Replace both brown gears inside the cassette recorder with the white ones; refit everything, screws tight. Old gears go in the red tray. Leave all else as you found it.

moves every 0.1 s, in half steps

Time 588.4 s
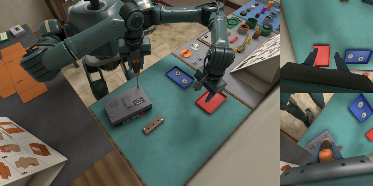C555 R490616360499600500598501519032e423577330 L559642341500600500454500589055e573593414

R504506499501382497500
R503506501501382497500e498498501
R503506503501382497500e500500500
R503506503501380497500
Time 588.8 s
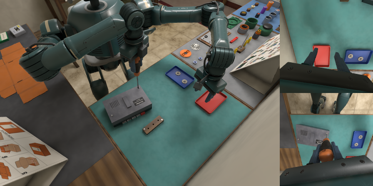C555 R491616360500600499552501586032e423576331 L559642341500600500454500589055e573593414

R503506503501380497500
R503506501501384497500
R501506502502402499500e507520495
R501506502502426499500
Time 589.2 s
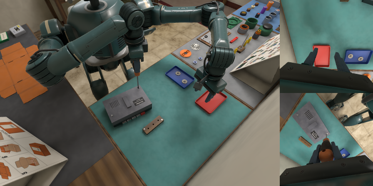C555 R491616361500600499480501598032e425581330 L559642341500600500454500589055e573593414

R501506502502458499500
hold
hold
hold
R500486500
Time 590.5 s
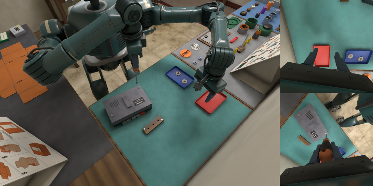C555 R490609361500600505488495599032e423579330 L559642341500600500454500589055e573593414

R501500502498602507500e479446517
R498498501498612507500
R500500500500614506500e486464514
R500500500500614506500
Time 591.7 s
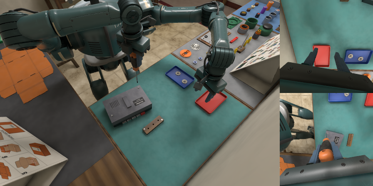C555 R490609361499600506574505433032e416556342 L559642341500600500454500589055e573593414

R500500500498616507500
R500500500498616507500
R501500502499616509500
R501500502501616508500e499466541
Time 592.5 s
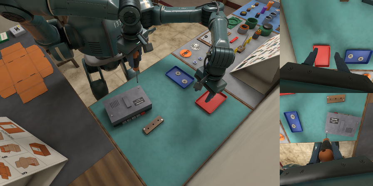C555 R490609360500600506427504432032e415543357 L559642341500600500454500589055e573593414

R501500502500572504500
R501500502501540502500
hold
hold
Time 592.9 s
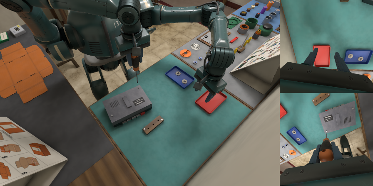C555 R490609361501600506408503460032e415540362 L559642341500600500454500589055e573593414

hold
R500498500500500500500
R501500497
R503510490499502503500
R505522485499504503500
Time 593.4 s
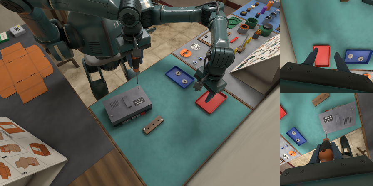C555 R490610359500600506408502461032e416540361 L559642341500600500454500589055e573593414

R506526487
R502526493500502500500
R499524498 L500500500
R500520500500496500500
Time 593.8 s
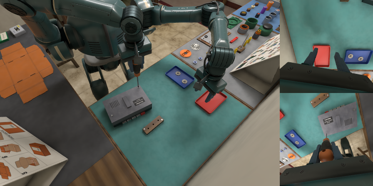C555 R491616358500600506407502462032e418542360 L559642341500600500454500589055e573593414

R500512500501474497500
R500508500500446496500
R499508498502416493500e493522464
R499508498501394491500e492528458
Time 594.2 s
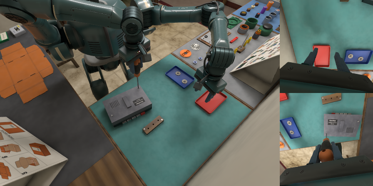C555 R490616358499600506432504426032e417544355 L559642341500600500454500589055e573593414

R499508496501384491500e493534453
R499506496501380491500e494538451
R500506496501382491500
R500506496501382491500
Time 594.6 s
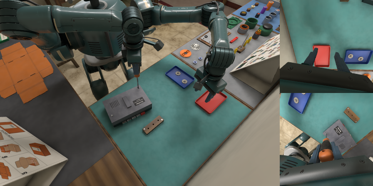C555 R490616358499600506510506401032e416552346 L559642341500600500454500589055e573593414

R500506496501382491500e501536463
R500506496501382491500
R501506497501384491500
R501500497502384493500e507536474
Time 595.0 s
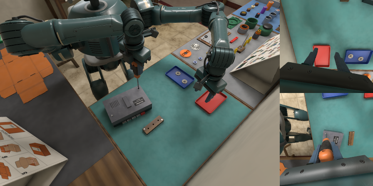C555 R491617357499600506581504441032e417560339 L559642341500600500454500589055e573593414

R501498497502384493500
R502498499502384493500
R502498499502384493500e508532482
R502500499500384494500
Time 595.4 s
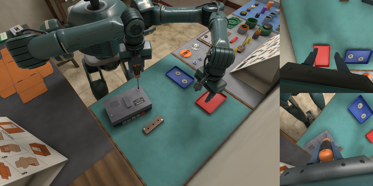C555 R491616357499600505598500520032e418567334 L559642341500600500454500589055e573593414

R503500501499384492500
R503500501501382491500
R503500501502384493500e508528488
R500500500500388494500
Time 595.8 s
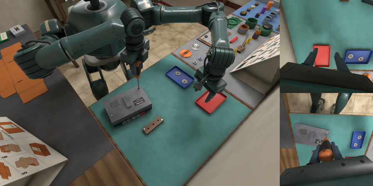C555 R491617357500600505550496586032e420574331 L559642341500600500454500589055e573593414

R501498502500404494500
R501500502500426496500
R500500500499456498500
hold
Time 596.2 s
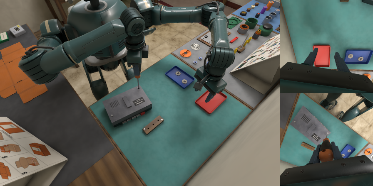C555 R491617358500600505507495600032e422578330 L559642341500600500454500589055e573593414

hold
hold
R500494500
R502490499500506500500
R502492499501534502500
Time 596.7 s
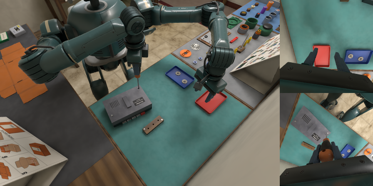C555 R491616357500600504509496600032e422577330 L559642341500600500454500589055e573593414

R499496498500568504500e492478507
R497498499500594506500
R497498499500608506500
R499500498500614506500e490468512
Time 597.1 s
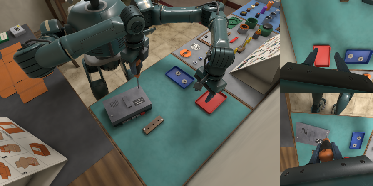C555 R491615357499600505564497577032e420573332 L559642341500600500454500589055e573593414

R497500499498616507500
R498500501498618507500
R496500501498618507500e490466519
R496500501500618506500
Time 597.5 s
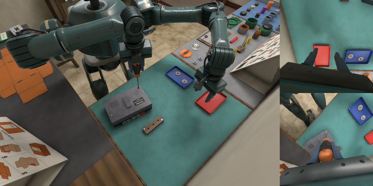C555 R491615357499600505600501505032e418566335 L559642341500600500454500589055e573593414

R496498501500618506500e490462523
R499498503501614508500
R499500503499614509500
R499500503499616509500e494462530
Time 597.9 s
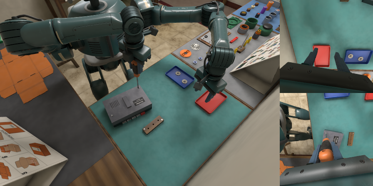C555 R490615357499600506570505429032e416559339 L559642341500600500454500589055e573593414

R499500503498618507500
R500500504498616507500
R500500506499616509500e500464539
R502500506499616509500
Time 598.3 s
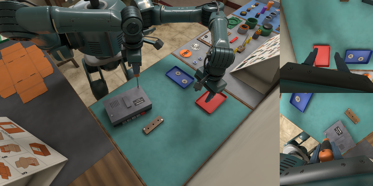C555 R490615358499600506494506400032e416551347 L559642341500600500454500589055e573593414

R501500504498616507500
R501500504498616507500e505466547
R501500502499616509500
R503498501499618509500
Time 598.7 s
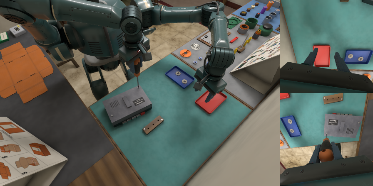C555 R490615358500600506422503438032e417544356 L559642341500600500454500589055e573593414

R504498500499614509500
R503500501498604507500e510486531
R503502501498588507500e503498507
R500510500500552504500
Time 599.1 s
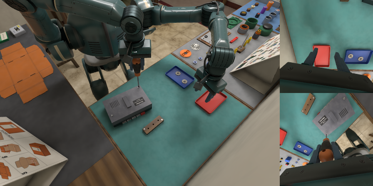C555 R491615359500600505400500507032e418541362 L559642341500600500454500589055e573593414

R500514500500514500500
R500514500501468497500
R499514498500430496500
R497514499502404493500
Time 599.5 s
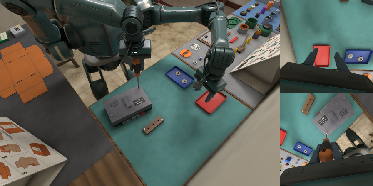C555 R491616358500600505400500493032e418543359 L559642341500600500454500589055e573593414

R496514500501388491500
R495514498501380491500
R497514497502380493500e496538450
R499514496502380493500e500538455
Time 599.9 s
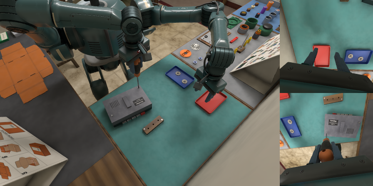C555 R490616358500600506436505423032e416549349 L559642341500600500454500589055e573593414

R498512494502380493500e501538459
R497508493499382492500
R497508493499382492500
R499508492497380493500
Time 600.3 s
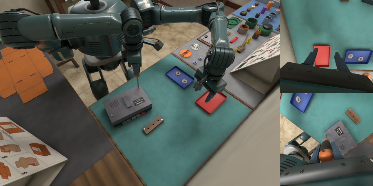C555 R490616358500600507514507401032e416557340 L559642341500600500454500589055e573593414

R499508492497380493500e507536474
R499508492497380493500
R501506491495380493500e508530482
R501506491495380493500e508524486
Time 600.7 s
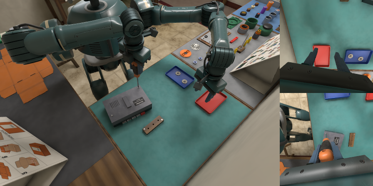C555 R490617358499600507583505444033e417565335 L559642341500600500454500589055e573593414

R503506492497380493500e508524488
R502506493496382491500
R502504495496380491500
R502504495497380493500
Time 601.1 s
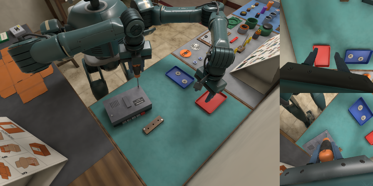C555 R491617357499600506597499524032e419571332 L559642341500600500454500589055e573593414

R503504497497380493500e513528489
R501504497497382493500
R499504498498382494500
R499504496496392495500
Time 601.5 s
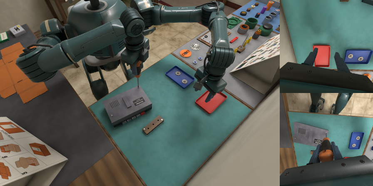C555 R492617358501600506547494588032e421577330 L559642341500600500454500589055e573593414

R499504496497408497500
R496504495496442500500e506506500
hold
hold
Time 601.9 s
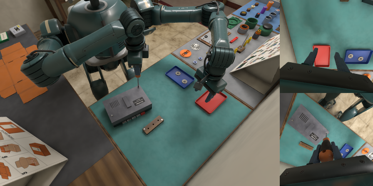C555 R492617358502600508506492599032e422580329 L559642341500600500454500589055e573593414

hold
R494498502494498500500
R495490508492504497500
R494490507493532498500
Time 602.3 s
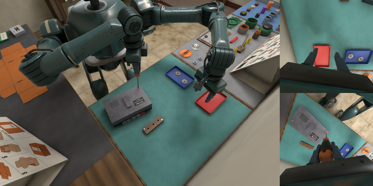C555 R491616359504600504509495599032e421579329 L559642341500600500454500589055e573593414

R496494501497566503500
R499500498500594506500
R499500496501608508500e495466515
R497500499499616509500
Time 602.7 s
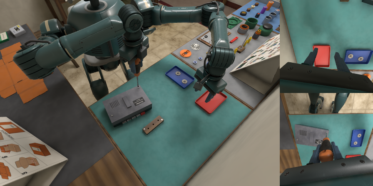C555 R491616359501600502570498571032e420574331 L559642341500600500454500589055e573593414

R496498500498618507500
R496500500498616507500
R496500500498616507500e495466519
R496500501499616509500
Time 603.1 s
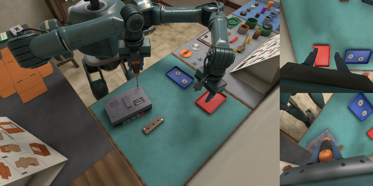C555 R490616359498600501600502496032e419567335 L559642341500600500454500589055e573593414

R497498503499616509500
R497498503499618509500e496466523
R498500505498618507500
R498500505498618507500
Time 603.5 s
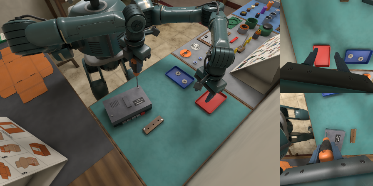C555 R489616359495600504563506423032e419560339 L559642341500600500454500589055e573593414

R498500505499616509500e494466528
R500498504499616509500
R500498506499618509500
R502500506499616509500
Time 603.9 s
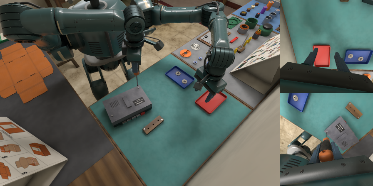C555 R489615360495599509485508401032e417553345 L559642341500600500454500589055e573593414

R501500504499616509500e497464537
R503500503497616510500
R503500503497616510500
R503500503499618509500
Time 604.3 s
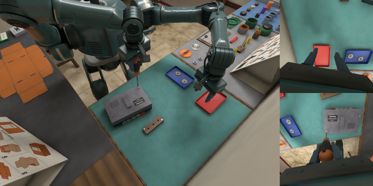C555 R490615361498599511416504446032e417546353 L559642341500600500454500589055e573593414

R503500503499614509500e502468549
R503500503499604509500
R504500500498586507500
R502500499500552504500e499492515
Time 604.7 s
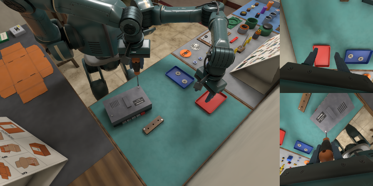C555 R491615361501599511401500511032e417541362 L559642341500600500454500589055e573593414

hold
R500500500500504500500
hold
hold
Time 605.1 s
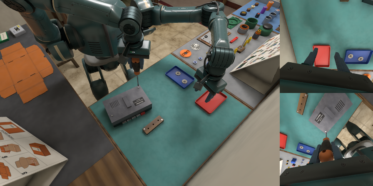C555 R491616361501599511401500516032e417541362 L559642341500600500454500589055e573593414

R502498493
R503500486
R502508489
R499516496500494500500
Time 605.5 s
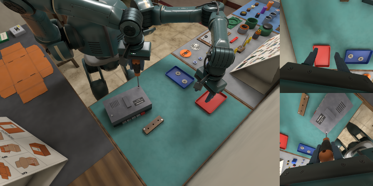C555 R491616359502599511401500515032e418541361 L559642341500600500454500589055e573593414

R497514499499466498500
R497514499499434496500
R495514498500406494500
R495514498499392492500
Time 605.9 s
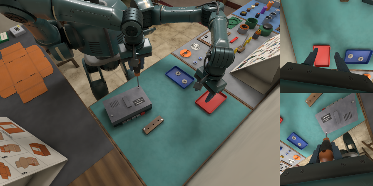C555 R491616359499599511406503465032e417544356 L559642341500600500454500589055e573593414

R494514496499384492500e501534457
R496514495500382494500e504534460
R496514495500380494500e505534462
R495514493500382494500e503534463
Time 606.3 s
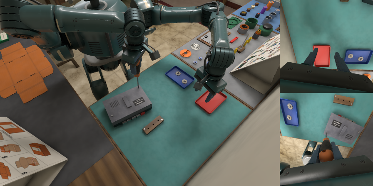C555 R490616359496600509462506408032e417551347 L559642341500600500454500589055e573593414

R495508493502384493500e502534465
R495508493500380494500e505536468
R497508493500380494500e506534472
R496508491498382494500
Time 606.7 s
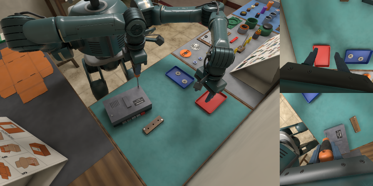C555 R490617358496600506544508411032e418558340 L559642341500600500454500589055e573593414

R498506490498384494500
R499506492497384493500
R502506493497382493500e505530481
R503506492497380493500
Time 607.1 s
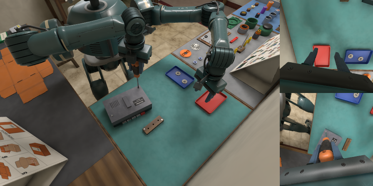C555 R490617357497600503596503472032e418565335 L559642341500600500454500589055e573593414

R504506494497382493500
R503506497497382493500e504530483
R504506499497382493500
R502506499497382493500
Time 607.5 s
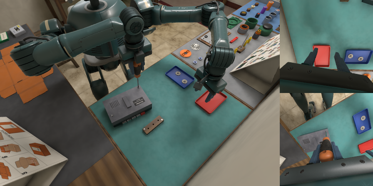C555 R492617357502600502585498553032e419572332 L559642341500600500454500589055e573593414

R502506499500380494500
R500506500498384494500e504532488
R498506501499394496500
R497506499497414497500
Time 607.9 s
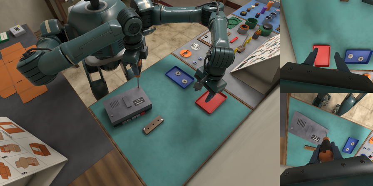C555 R492617358506600506524493597032e420579329 L560642341500600500454500589055e573593414

R497506497496446501500
hold
hold
hold
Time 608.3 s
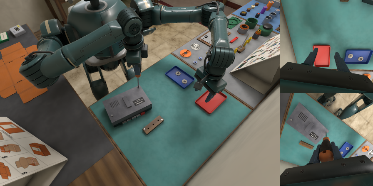C555 R493617358506600507509493599032e421581328 L559642341500600500454500589055e573593414

R493498503494500500500
R492492507492506497500
R494492507493534498500
R496494501497568503500e496468512
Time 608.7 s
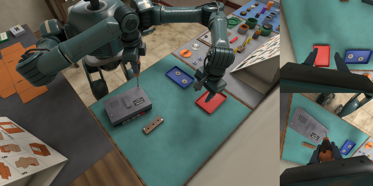C555 R491616359508600502524496597032e419579328 L559642341500600500454500589055e573593414

R497498499498594507500
R497498497498608507500
R497500497500614506500
R495500498500618506500e500460522
